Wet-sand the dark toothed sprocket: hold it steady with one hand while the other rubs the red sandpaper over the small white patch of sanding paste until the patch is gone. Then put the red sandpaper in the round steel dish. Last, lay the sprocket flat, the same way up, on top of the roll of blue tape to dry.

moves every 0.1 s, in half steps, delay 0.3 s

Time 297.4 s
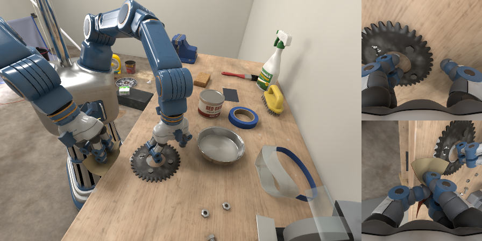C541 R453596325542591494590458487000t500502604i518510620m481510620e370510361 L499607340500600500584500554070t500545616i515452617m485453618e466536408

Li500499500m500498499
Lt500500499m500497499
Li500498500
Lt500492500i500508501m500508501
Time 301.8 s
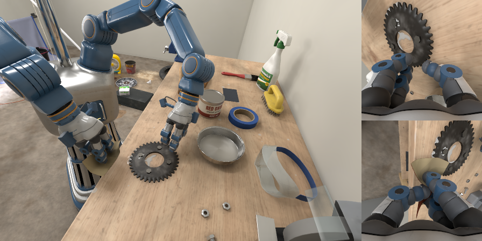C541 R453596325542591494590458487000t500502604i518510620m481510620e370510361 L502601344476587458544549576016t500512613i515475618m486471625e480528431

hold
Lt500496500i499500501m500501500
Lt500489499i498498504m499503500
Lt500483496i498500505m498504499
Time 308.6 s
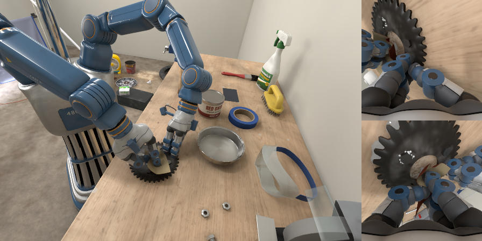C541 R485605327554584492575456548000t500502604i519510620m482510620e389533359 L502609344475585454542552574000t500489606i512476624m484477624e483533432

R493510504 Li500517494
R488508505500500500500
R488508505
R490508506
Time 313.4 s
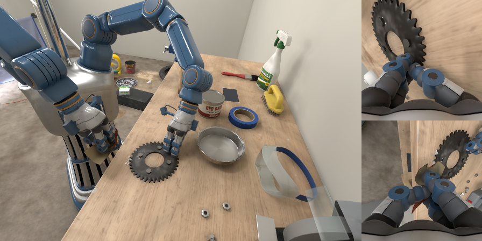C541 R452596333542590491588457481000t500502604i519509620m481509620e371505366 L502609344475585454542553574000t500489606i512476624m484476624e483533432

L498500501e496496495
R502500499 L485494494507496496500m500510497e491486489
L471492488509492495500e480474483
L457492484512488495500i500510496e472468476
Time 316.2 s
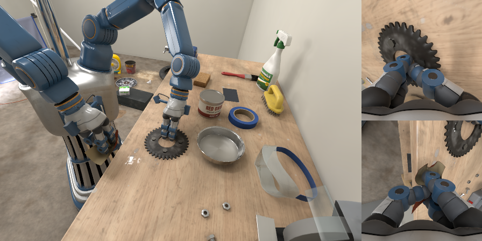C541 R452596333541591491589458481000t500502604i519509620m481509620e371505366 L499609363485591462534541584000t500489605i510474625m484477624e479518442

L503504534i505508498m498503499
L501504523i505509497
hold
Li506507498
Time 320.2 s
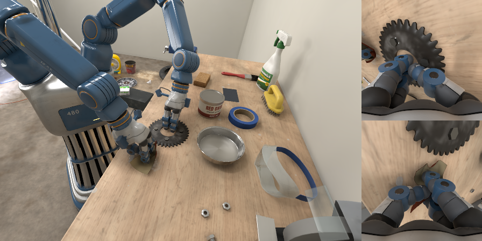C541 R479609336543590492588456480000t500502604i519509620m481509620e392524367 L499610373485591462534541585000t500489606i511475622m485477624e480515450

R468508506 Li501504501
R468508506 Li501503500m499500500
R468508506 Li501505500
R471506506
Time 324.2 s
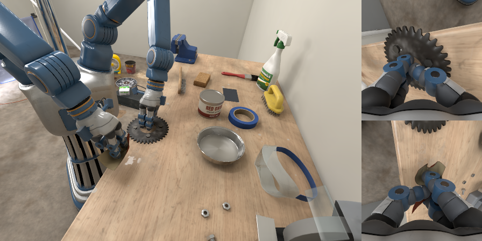C541 R461596329542591493588458480000t500502604i519509620m481509620e377511364 L477609374485591462534541585000t500490606i511477624m484476624e472506449

R525486508506508492500 L508448509502504499500i502501500
R547476515510516487500 L522450526505510496500i497500500
R572468523514524480500 L540456547511520491500i496499500
R589462527519530476500 L554458564517528489500i498499500
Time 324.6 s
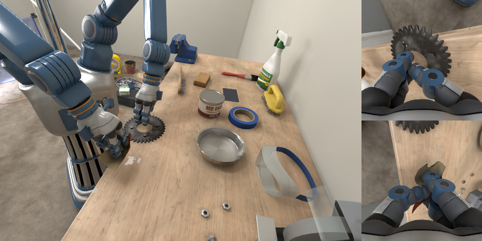C541 R463595329543590493587457477000t500503604i519509620m481509620e377511364 L475603375485592463535540585000t500489606i516477624m485476624e469502450

R597458528521532472500 L559456573518532487500i498499500
R600462528522534471500 L563456578520532486500t500499499
R601470530524536469500 L564456579520532486500
R601480530524536469500 L562460576518532487500
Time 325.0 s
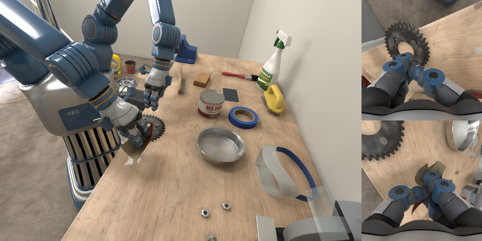C541 R479587334556583494573448456000t500503604i519509620m481509620e382513366 L485593386486595474551530581000t500489605i514477624m485476624e466498457

R600486528524538467500 L555464569518530487500t500500501i499500500
R600492528524540467500 L545470556514522488500
R600498528524540467500 L529478538509516492500
R597502528524538467500 L517488523506510498500
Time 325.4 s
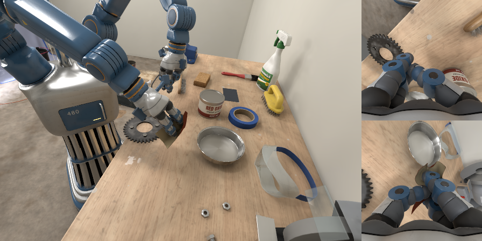C541 R502582341571570491545445429000t500503604i519509620m481509620e393519371 L498584403492599490572513569000t500489605i513476624m485476624e463495464

R592504525523538468500 L508496509
R575502521519532473500 L501500502502500499500
R555500519513522481500
R532498513507512489500
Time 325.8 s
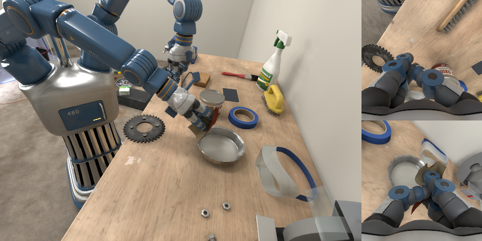C541 R524581347582553480508454411000t500503604i519509620m480508620e407530382 L504580410495600497579506561000t500489606i513476624m485476624e461493466

hold
R501500502
R500500500499500498500
R500500500
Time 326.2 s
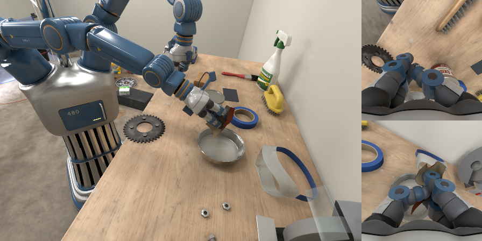C541 R534582350585546472490462408000t500503604i519509620m480508619e416545392 L504580410496600497579505561000t500489606i513476624m485476624e461493466

hold
R499506498
R500520500
R500534500
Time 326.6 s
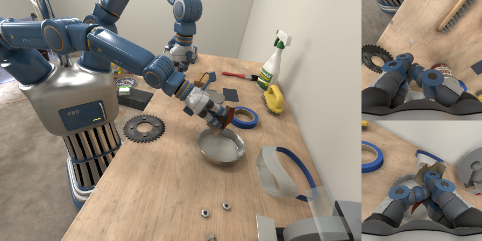C541 R534582350585545472490462408000t500503604i519509620m480508619e416546392 L504580410496600497579505561000t500489606i513476624m485476624e461493466

R500538500
R500534500
R500526500
R498522501
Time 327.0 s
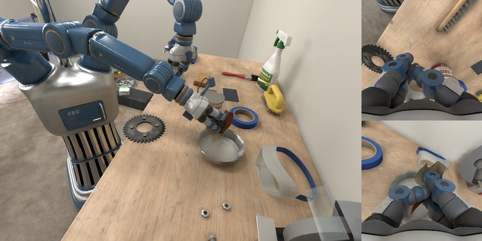C541 R534587350585545472490462408000t500503604i519509620m480508619e417548392 L504580410496600497579505561000t500489606i513476624m485476624e461493466

R498518501
R500512500
hold
R498500501
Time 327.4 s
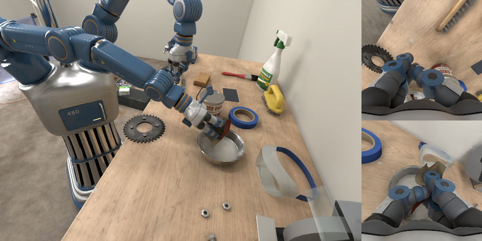C541 R534593350585545472490462408000t500503604i519509620m480508619e417552391 L504580410496600497579505561000t500489606i513476624m485476624e461493466

hold
hold
hold
Rt500491509i496508502m505508503
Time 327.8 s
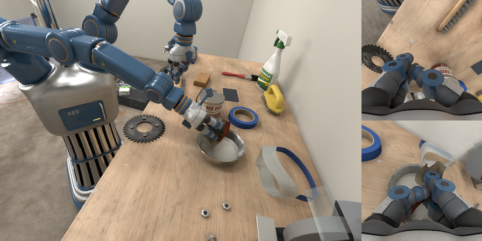C541 R534594350585545472490462408000t500503604i519509620m480508619e417553391 L504580410496600497579505561000t500489606i513476624m485476624e461493466

Rt500485510
Rt500488506
Rt500489503i498508502m503508503
Rt500488503i499508501m501508502
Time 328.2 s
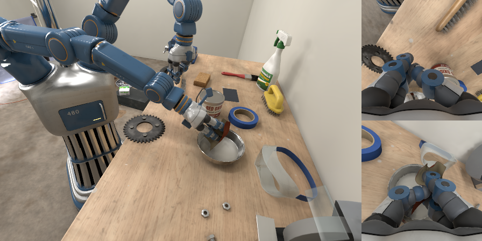C541 R534594350585545472490462408000t500501605i518510620m480509620e417553391 L504580410496600497579505561000t500489606i513476624m485476624e461493466

Rt500486504i500508501m500508502
Rt500485504i500508501m500508502
Rt500485503i500508500m500508502
Ri500508500m500508502
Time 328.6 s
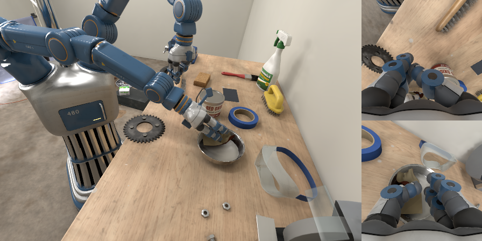C541 R534594350585545472490462408008t500487612i515519622m485516622e417553391 L504580410496600497579505561000t500489606i513476624m485476624e461493466

Ri500508500m500508502
Ri500508499m500505501
Ri500508499
Ri500508499
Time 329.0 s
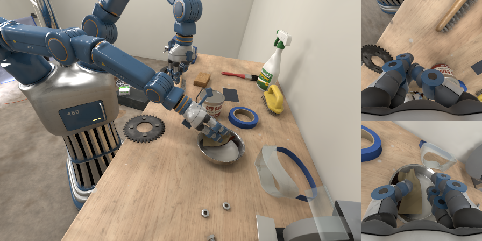C541 R534594350585545472490462408030t500472616i515526622m485521624e417553391 L504580410496600497579505561000t500489606i513476624m485476624e461493466

Ri500508498
Ri500508498
Ri500508498
Ri500507497
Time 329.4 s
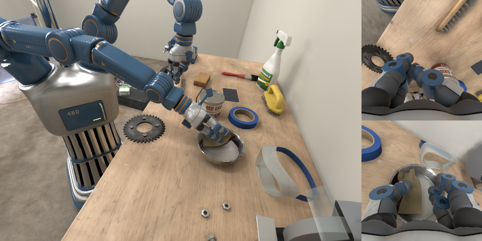C541 R534594350585545472490462408037t500470616i515534621m485524625e417553391 L504580410496600497579505561000t500489606i513476624m485476624e461493466

hold
Lt500509507i499494501m500494501
Ri500501499 Lt500532517i500481501m500479501
Lt500557518i502465498m500468499
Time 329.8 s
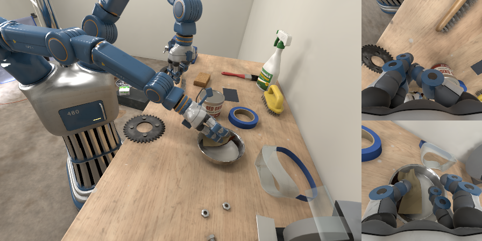C541 R534594350585545472490462408040t500470616i515541619m485524625e417553391 L504580410496600497579505561000t500489606i513476624m485476624e461493466

Lt500571507i502464495m500461494
Lt500561497i502467492
Lm500479493
Li501486494m500487495
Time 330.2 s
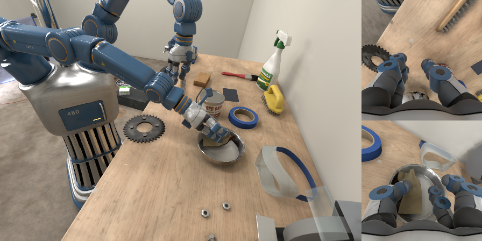C541 R534594350585545472490462408042t500470616i515543617m485524625e417553391 L504580410496600497579505561025t500511619i513463626m485463625e461493466

Lt500509496
Rt500506501i499495503 Lt500503498i500496497m500498498
R491486502497496505500t500521500i497482507 Lt500494499i500503497m500506499
R481468505493488511500t500534494 Lt500489499i500508497m500510499
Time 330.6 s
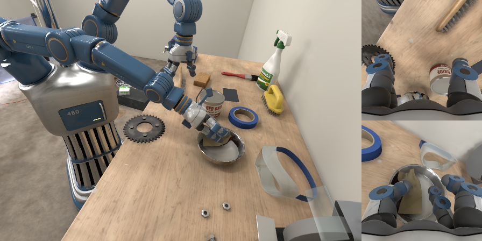C541 R534594350585545472490462408042t500470616i515543617m485524625e417553391 L504580410496600497579505561113t500569617i515435620m485433619e461493466

R469454510489482515500t500535490 Lt500489499m500510499
R459454514486478520500i499490500 Lt500490499i500505497m500510499
R446466517484474524500i499496500 Lt500489500i500507499m500511500
R427480519484470527500t500506496i500495499 Lt500488500i500511500m500512500
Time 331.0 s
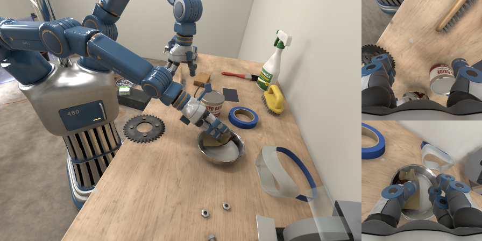C541 R532591350584548474495459409024t500484617i513536624m485524625e416547390 L504580410496600497579505561106t500566617i515438620m485437618e461493466

R406492525480466530500t500503498 Lt500488500i500512500m500512500
R391500529476462533500t500503497 Lt500493500i500511500m500506500
R385506529476460536500t500503498 Lt500495500i500504500m500505500
R385508529476460536500 Lt500496500i500505500m500504500
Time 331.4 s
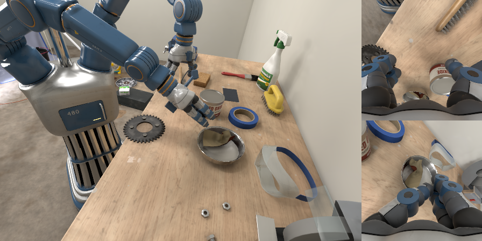C541 R520584354579559484520450416000t500508608i512527625m485524625e407527385 L504580410496600497579505561083t500553616i515446618m485448618e461493466

R387510530476460536500t500501500m500499500 Lt500495500i500502500
R388512529477462535500t500501499 L499498498t500499500m500501500
R400518527480468530500 L493500482500510497500t500496500i500503500m500503500
R413526524485476523500 L485504460502522496500t500501500i500501500m500501500
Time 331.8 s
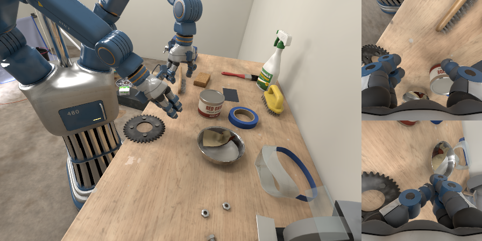C541 R493584361563577493560446441000t500510606i512524624m485524625e393509383 L504580410496600497579505561067t500545616i515456618m485456618e461493466

R422532519488480520500 L476506431502534493500
R426536518489484517500 L468508409502548490500t500501500
R429538518489484515500 L462510396504556489500
R432538518490486513500 L459512393504558486500
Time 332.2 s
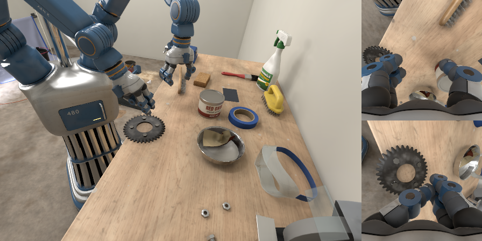C541 R471589367548588494581453464000t500510606i512524624m485524625e383499385 L502580404498600498585503552062t500543616i515457618m485458618e462494464

R446530514493488511500 L461518404502552487500
R464520510496492508500 L467526423501544489500
R481510505 L471534441499536490500
L473540449498530491500
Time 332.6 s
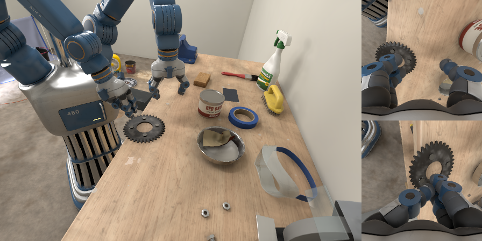C541 R456597371539592492589460478000t500510606i512524624m485524625e380495388 L493583381506600500599494512063t500544616i515457618m485458618e466499450

R498500501498500501500 L478538461499524493500
R500500500 L482532473500518494500
L490518488499510496500
hold
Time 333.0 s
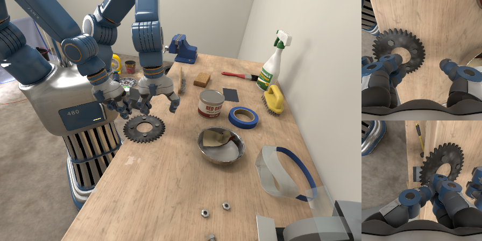C541 R453599372537593492590462480000t500510606i512524624m485524625e379494389 L487591368513599498598487486063t500544616i515457618m485458618e467504439

hold
hold
R501514502 L500500500
R501530504
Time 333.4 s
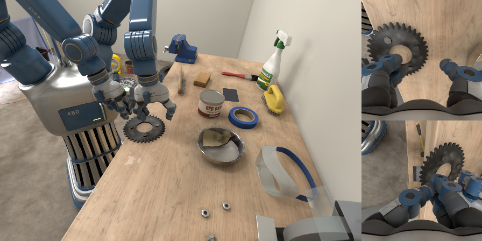C541 R453599372537593492591462481000t500510606i512524624m485524625e379494389 L485594365516599497596484479063t500544616i515457618m485458618e467506436

R498532504
R500526503
R498520501
R498514501
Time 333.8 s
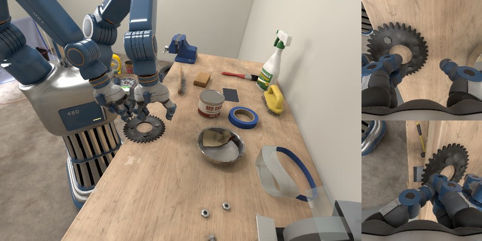C541 R453604373537593492591463480000t500510606i512524624m485524625e381496389 L485594365516599497597484479063t500544616i515457618m485458618e467506436

R498510501
R498508501
R498508501i500499500m499500500
R496510501
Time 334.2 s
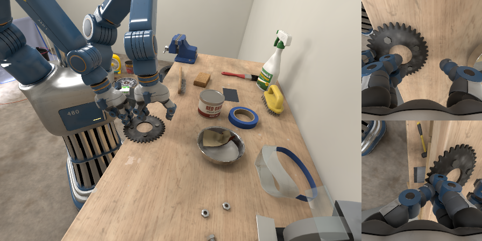C541 R453608373537593492591462480000t500510606i512524624m485524625e384498389 L485594365516599497597484479063t500544616i515457618m485458618e467506436

R496512501i500498500
R497514500i500498500
Ri500499500m500500499
R498514501501500504500i500499500
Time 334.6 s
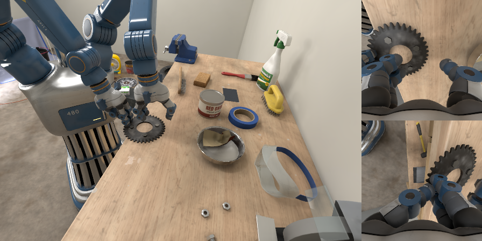C541 R452608373538592492590461480000t500511606i512524624m484524625e384498389 L485594365516599497597484479063t500544616i515457618m485458618e467506436

hold
Rm500499499
Ri500498500m500501499
R496514501m500499499
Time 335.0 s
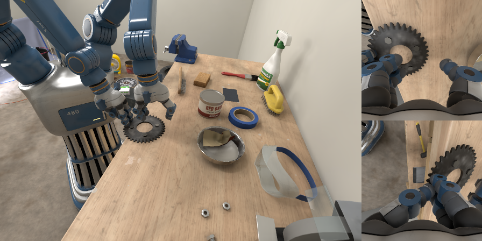C541 R452608373539592492590461480000t500510606i512524624m484524625e384498389 L485594365516599497597484479063t500544616i515457618m485458618e467506436

R493514501m500501499
R491514502i500496499m500499498
R491512502m500501499
Ri500495498m500500498
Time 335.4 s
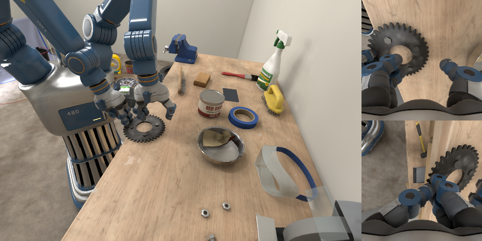C541 R452608373539592492590461481000t500510606i512524625m484524625e384498389 L485594365516599497597484479063t500544616i515457618m485458618e467506436

Ri500494498m500498497
Ri500498499
Ri500494498m500495498
Ri500499499m500494498
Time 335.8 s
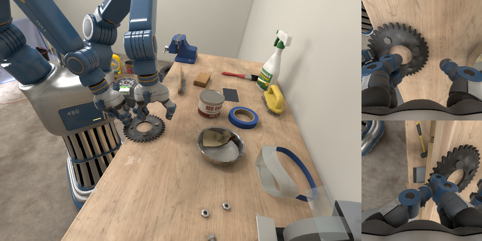C541 R451608373539592492590460481000t500510606i512524624m484529624e384498389 L485594365516599497597484479063t500544616i515457618m485458618e467506436

Ri500495498m500493499
Rt500501499i500500498
Ri500496497m500492499
R496512501i500500498
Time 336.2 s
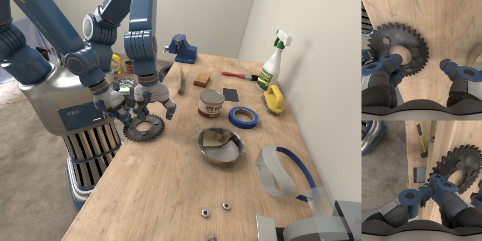C541 R451609373538592492590461481000t500510606i512524624m484529623e384498389 L485594365516599497597484479063t500544616i515457618m485458618e467506436

Rm500495500
Ri500501499
Ri500496499m500495500
hold
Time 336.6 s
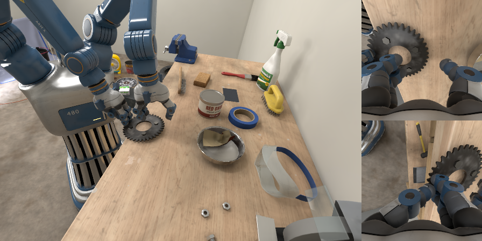C541 R451609373539592492590460480000t500511606i512526624m484524623e384498389 L485594365516599497597484479063t500544616i515457618m485458618e467506436

Ri500501501m500495499
Ri500501502m500495499
Ri500500501
Ri500499501
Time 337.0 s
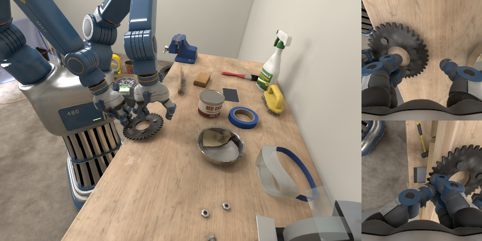C541 R451609373538592492590461481000t500511606i512524623m484522624e384498389 L485594365516599497597484479063t500544616i515457618m485458618e467506436

R500508500t500501499m500501500
Rm500502501
Rt500501499i499500500m500503501 L497512500
Ri499499500 L493530501499500498500
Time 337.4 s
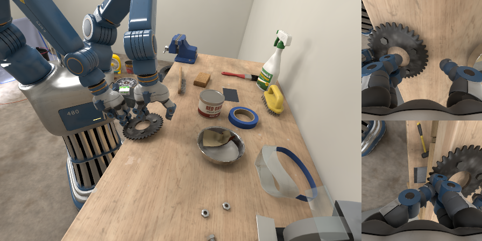C541 R451609373538592492590461480000t500511606i513523624m485520623e384498389 L485594365516599497597484479063t500544616i515457618m485458618e467506436

L493538501
L497534500
Ri499497499m500503501 L502528499
Ri500497499m500504501 L504524499
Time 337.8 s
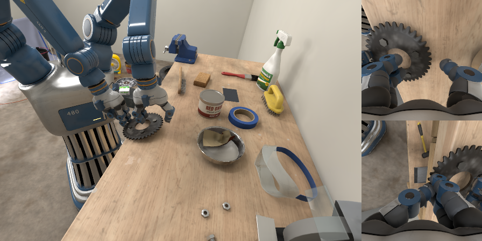C541 R450609373538592492590461480000t500510606i512524624m484520624e384498389 L484597365516599497596484479063t500544616i515457618m485458618e468507435

Rt500501499 L504516499
Ri500500499m500503500
Ri500501500m500501500
Rm500496499
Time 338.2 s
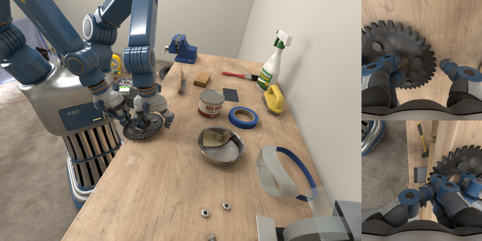C541 R451609373538592492590461480000t500510606i512524624m484522624e384498389 L484604365516599496596483479063t500544616i515457618m485458618e469510433

Ri499499500m500501500
Rm500496499
Rm500502500 L500502500t500496500i500504500m500504500
L500506500501500502500t500495500i500505500m500505500
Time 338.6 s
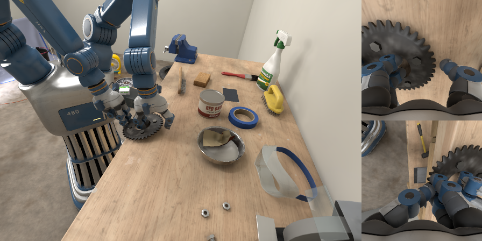C541 R451609373538592492590461480000t500511606i513524624m484522624e384498389 L484605365516599496596483480063t500544616i515457618m485458618e469510432

L500508500502500506500t500495500i500505500m500505500
Ri499500500 Lt500495500i500505500m500505500
Lt500495500i500506500m500505500
Lt500495500i500501500m500505500
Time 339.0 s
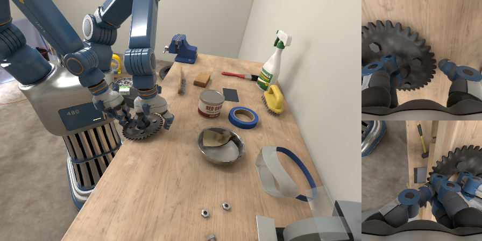C541 R451609373538592492590461480000t500510606i513523624m484521624e384498389 L484606365515599497597484479058t500541616i515460618m485461618e469510432

Lt500495500m500506500
Lt500499500m500506500
Ri498500500 Lt500499499i500502499m500501499
Lt500491497i501510498m500507498
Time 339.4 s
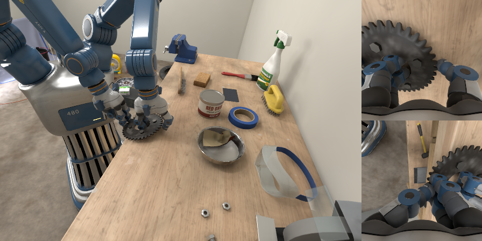C541 R451609373538592492590461480000t500510606i513523624m484521624e384498389 L484606365514599497597486480049t500536616i515463618m485466618e470511432

Lt500483493i501516495m500512495
Lt500480491i501519494m499516494
Ri498500500 Lt500484493
Lt500488495i502514495m499512495
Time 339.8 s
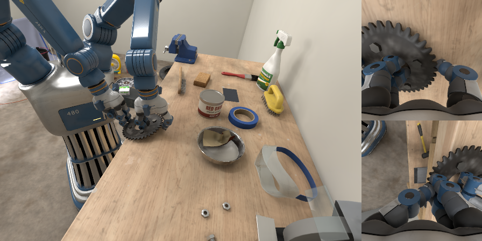C541 R450609373538592492590461480000t500510606i512524624m484522624e384498389 L484606365514599497597486479044t500533615i514464617m485469617e470511432

Ri498501500 Lt500493498i502511496m499509497
R491494502i499501500 Lt500495500m499508498
R480484504 Lt500496500i502508498m499507499
R471476506i500499500 L503496500500500503500t500496500i502507499m499506499
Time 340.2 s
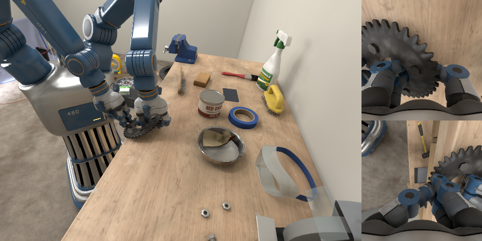C541 R451610373537592492590462480000t500510606i512525625m484522624e385498389 L484606365514599497597486480015t500517609i514477614m486480613e470511432

R465470506 L504492499501500507500t500495499i502507499m499506499
R464464501501502504500i501499500 L507490499502500512500t500495498i502507498m498507497
R461458497503506510500i501498499 L509488498503500516500t500495498i502508497m498508497
R454452492504508515500i500497499 L512488498503500519500t500495498i502508496m498509496
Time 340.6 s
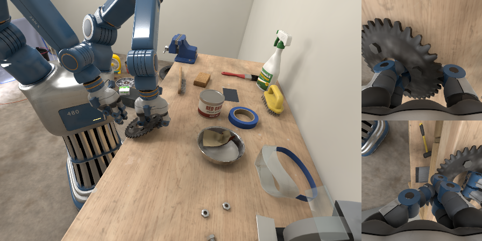C541 R447607374537593492591462480000t500510606i512525625m484522624e381495390 L484606365513599497597487479006t500512609i514482613m486485613e470512432

R448448489503510516500i500496499 L513488497504500520500i502508497
R450446487504510517500i500495499 L516486497504500520500t500497499m497509496
R453448487506510516500t500501499i500501500 L516488497504500520500i502507497
R461456488503508513500i500496499 L512490498503500516500t500497500i503507497m497508496
